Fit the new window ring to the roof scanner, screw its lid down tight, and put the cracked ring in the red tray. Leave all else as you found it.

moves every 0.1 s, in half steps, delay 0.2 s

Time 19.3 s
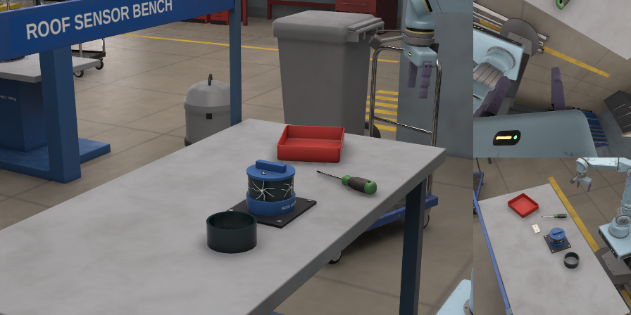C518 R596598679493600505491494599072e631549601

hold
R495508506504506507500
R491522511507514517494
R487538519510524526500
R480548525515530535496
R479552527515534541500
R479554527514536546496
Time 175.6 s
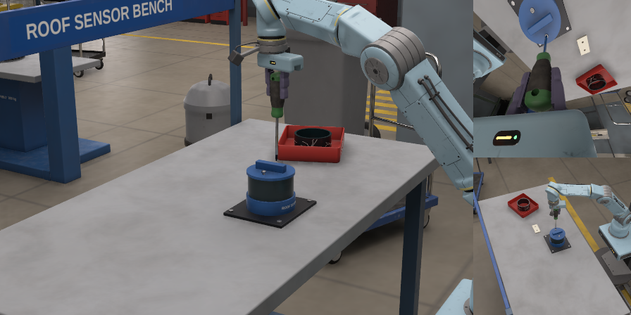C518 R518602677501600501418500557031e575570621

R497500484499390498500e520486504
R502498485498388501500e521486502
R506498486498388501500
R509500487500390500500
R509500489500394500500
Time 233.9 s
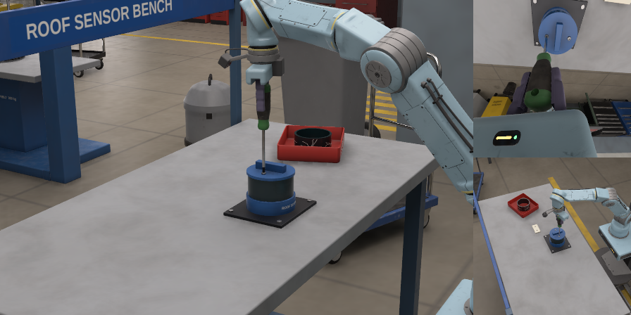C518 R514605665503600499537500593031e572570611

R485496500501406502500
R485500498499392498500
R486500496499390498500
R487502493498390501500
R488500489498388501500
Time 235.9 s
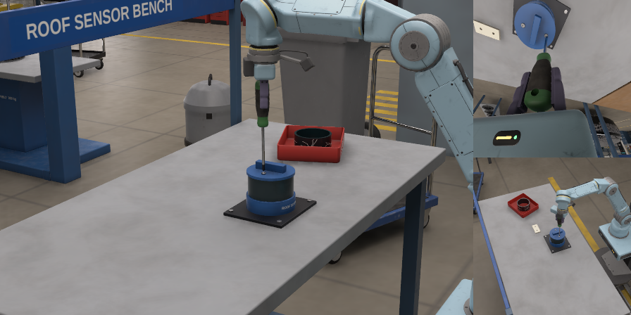C518 R514603657499600500525500403031e587563622

R509498510500408500500
R505502509500420500500
R504502507500442500500
R503504503500472500500
R501510502
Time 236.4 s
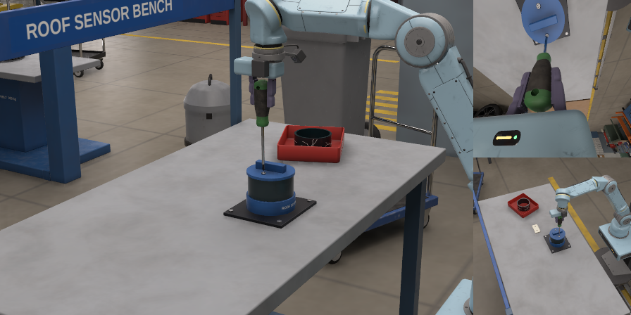C518 R516603659499600499589500453031e590563626

R500514500
R499512498
hold
hold
hold
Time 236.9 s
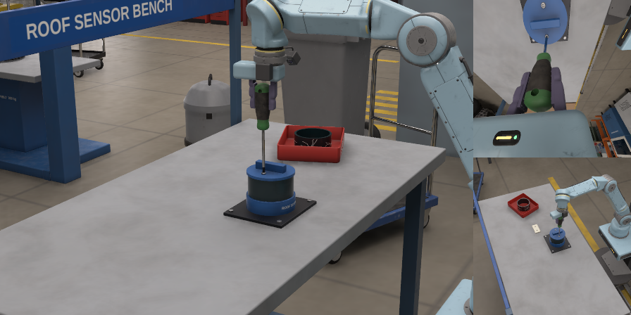C518 R517604659499600499592501460031e590562626

R497510499498520501500
R497510497497542499500
R494510494499568498500
R491510490499590498500
R489510491499600498500
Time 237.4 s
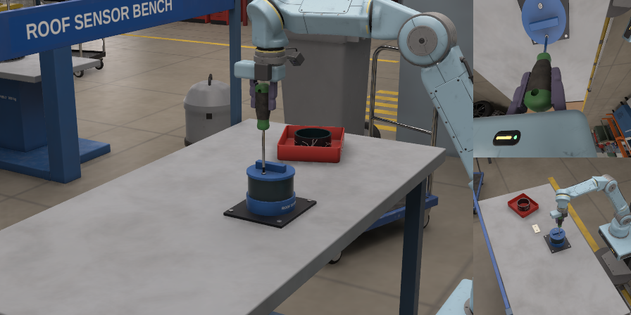C518 R516604659499600499581501441031e590562624

R487510491499600498500
R487510493499586498500
R491510497497568499500
R491510499496556499500
R493510498497550499500
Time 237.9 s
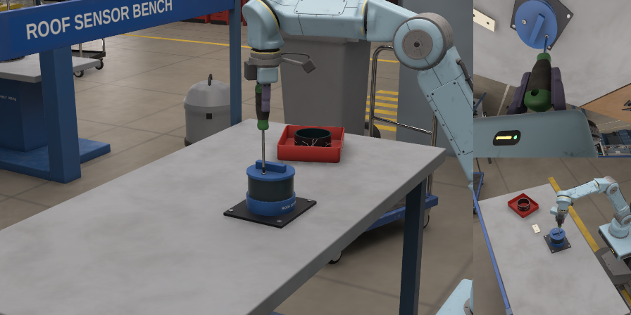C518 R513605657498600501503501400031e587563621

R491510499497548499500
R494508500496548499500
R492508500496548499500
R493508498498548501500
R494508500498548501500
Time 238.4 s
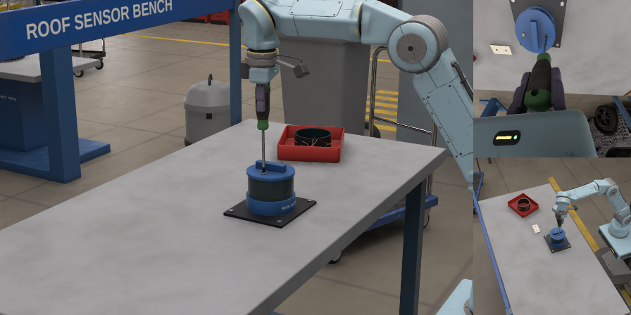C518 R512605657499600502463501407031e584564620

R492508500496546501500
R492508502496546499500
R492508500496548501500
R494508502496548501500
R492508502496546501500
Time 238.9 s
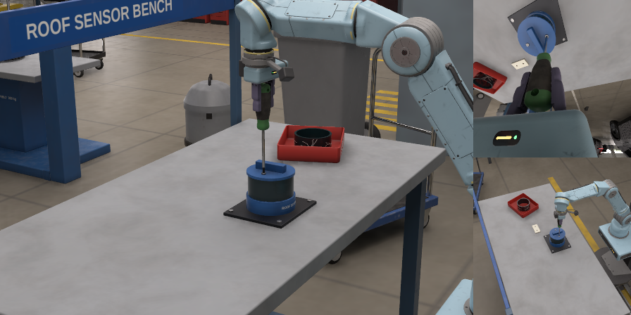C518 R510605658499600503427501431031e582565619

R492508502496548501500
R494508502496548501500
R495508504496548501500
R495508504497548503500
R495508504497548503500
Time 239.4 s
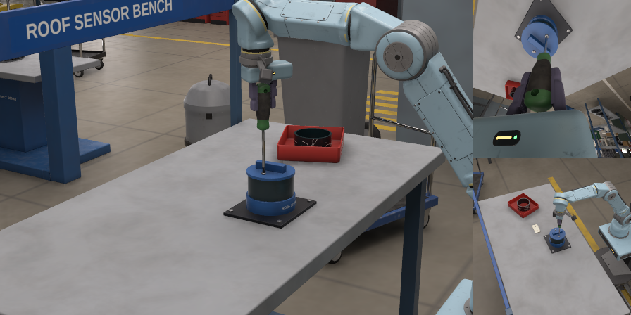C518 R509605660500600503405501468031e579567618

R495508504497548503500
R494508502496540501500
R496508501497528503500
R496508499497522503500
R496508499497520503500
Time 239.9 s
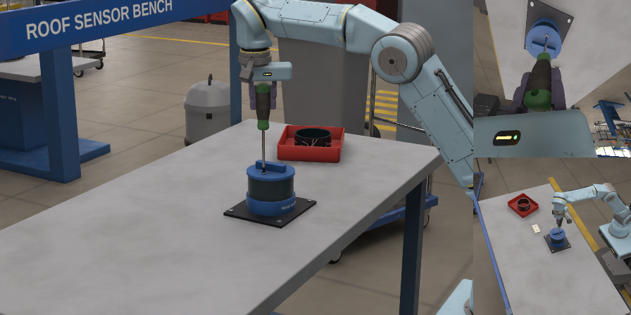C518 R509605661501600503400501507031e577568618

R496508499497520503500
R496508499497520503500
R496508501497520503500
R498500501500500500500
hold
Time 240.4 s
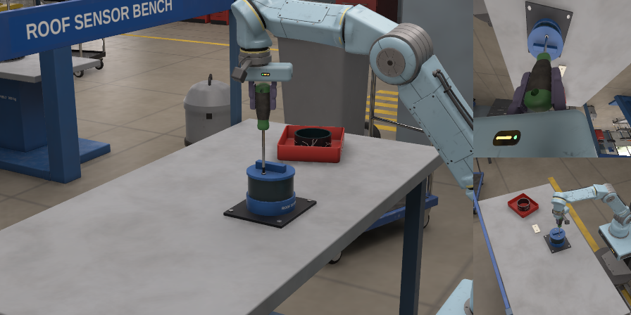C518 R509605662501600502402501521031e576568618

hold
R500500500
hold
hold
R501480502501502502500
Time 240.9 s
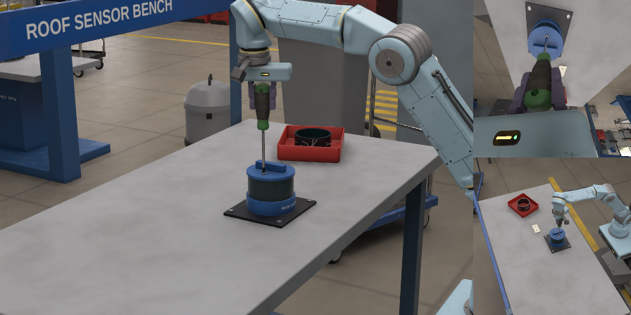C518 R509605661501600502402501518031e576568618

R504450505501504502500
R527446525503526510500
R557468556504558520500
R582486575504576528500
R590498581502582533500
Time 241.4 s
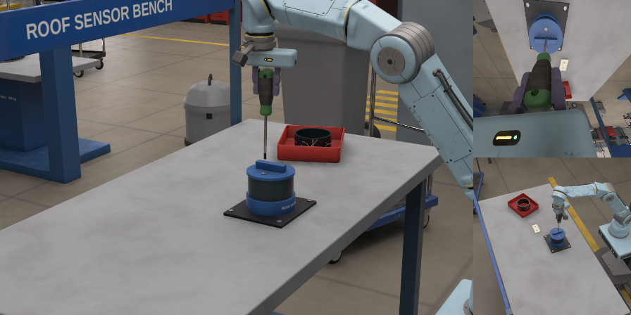C518 R518595670492599506412490547031e582565618

R591510577499584538500
R593520572496580541500
R592532561495572544500
R592544553493566546500
R584552543493558546500
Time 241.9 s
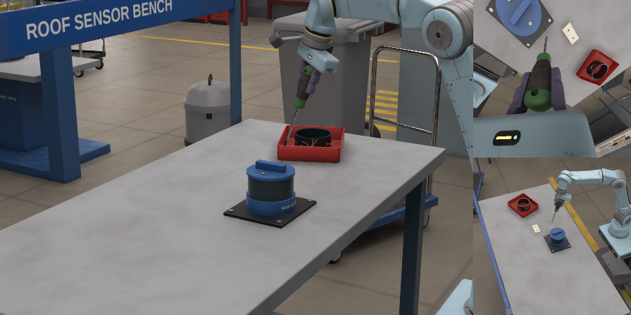C518 R540600688466593518468471590031e606554613

R572556536493548544500
R564556530492542540500
R555556529492540534500
R546556528490542530500
R540554527490542528500
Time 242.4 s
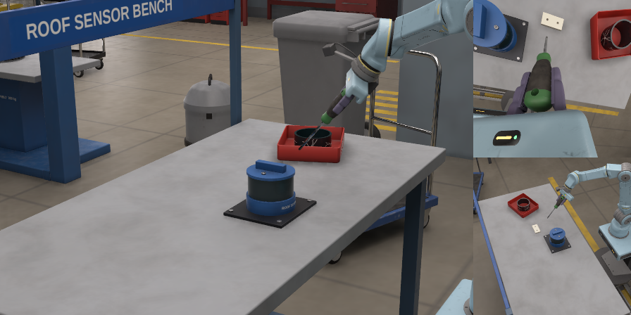C518 R560615698444576533524477594031e619551610

R533550525491544526500
R522546523493546519500
R515544521494546514500
R514540519495542512500
R511534515497534511500
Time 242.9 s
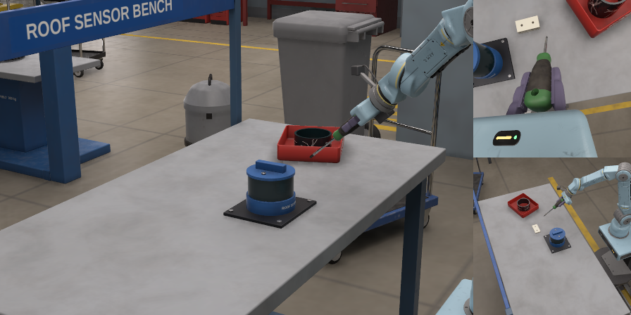C518 R568629705447567552565493576031e617551613

R505530511497528511500
R506534506499522511500e462508506
R504542501502512508500e447512506
R505546494506504505500
R510542491505500503500
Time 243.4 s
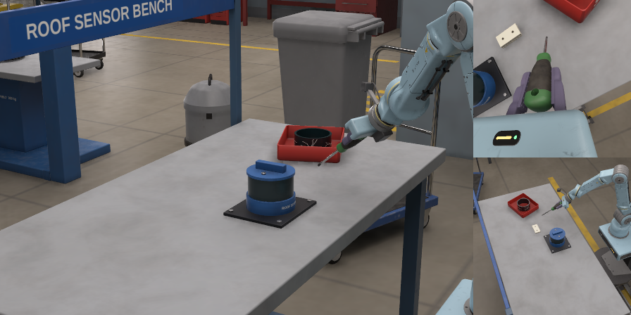C518 R570641707454563563581500559031e608553616

R512538486
R513544481
R512554479
R509552482
R508550485
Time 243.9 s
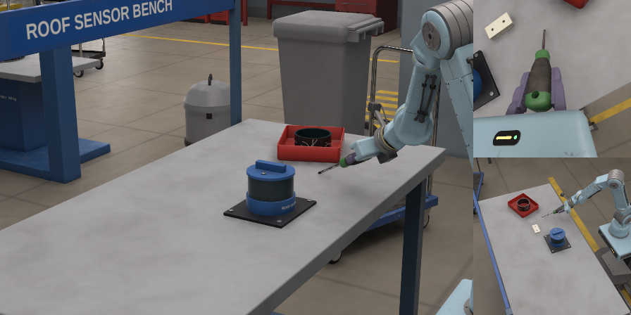C518 R573652704453560565581500559032e599557619

R507548487
R504540492
R502538493
R503532495
R501524496
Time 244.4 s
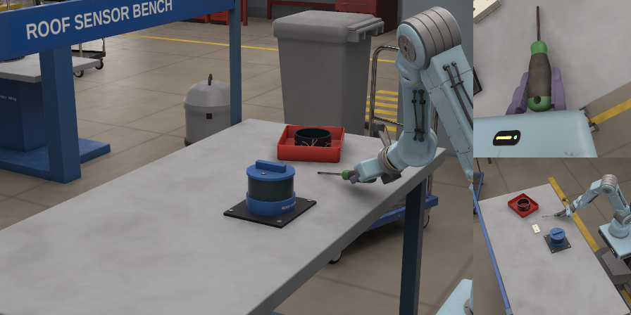C518 R575661701453559565581500559032e589563624

R499516498
R499512498
hold
hold
hold
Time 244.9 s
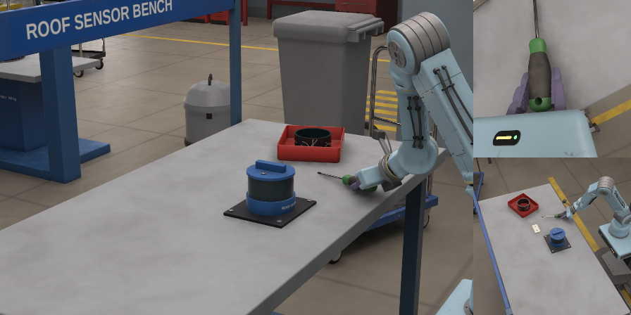C518 R575664701453559565581500559031e586564626

R500500500500500500500
hold
hold
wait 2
R500500500500500500510
R500500500500500500508
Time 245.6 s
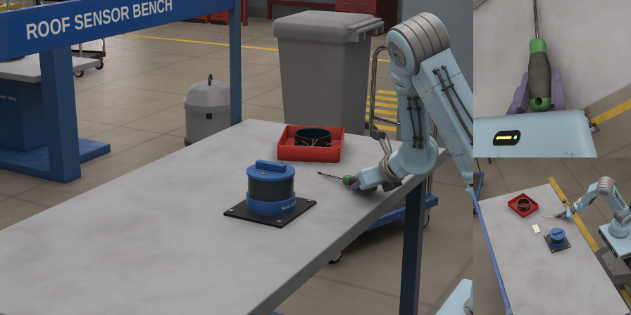C518 R575664701453559565581500559031e586564626

hold
hold
R500500500500500500505
R503500501497500499500
R506496505495500497500
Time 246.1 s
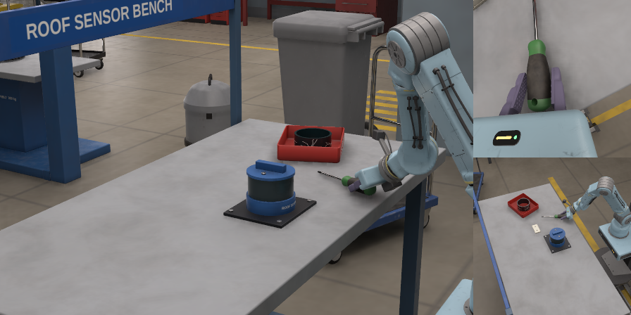C518 R575664701453559565581500559042e586564626

R504474505
R502448499
R506422492
R510406486
R514400479
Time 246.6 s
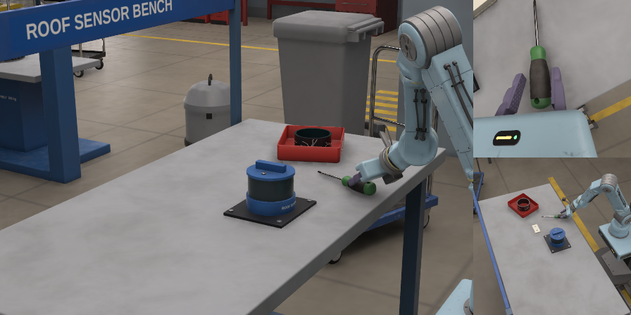C518 R576656701453561564581500559044e599557619

R518408476499500498500
R515430481
R511458488
R503482495
hold
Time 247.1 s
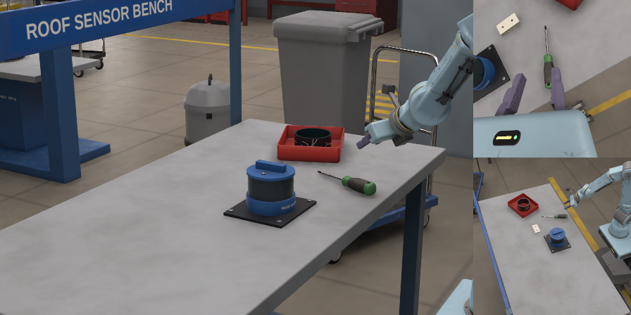C518 R580633696454561564581500559044e629549605

hold
hold
hold
hold
hold
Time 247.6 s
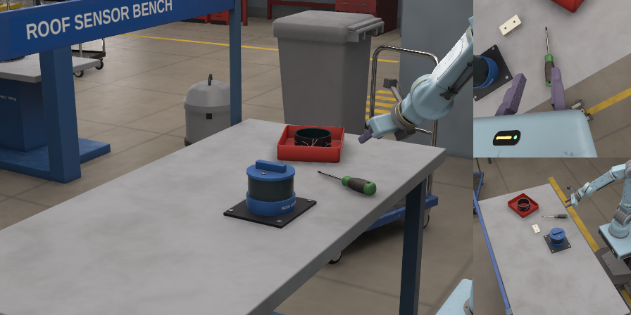C518 R580631696454562564581500559044e630549605

hold
hold
hold
hold
hold
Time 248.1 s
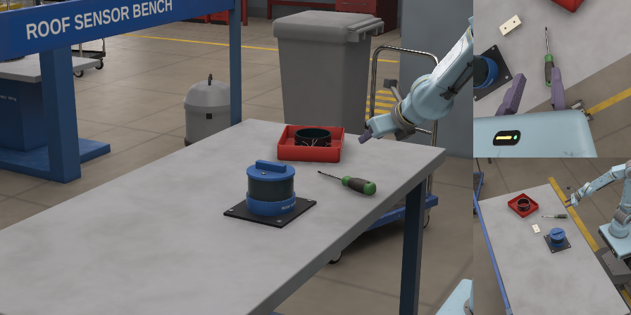C518 R580631696454562564581500559044e630549605

done
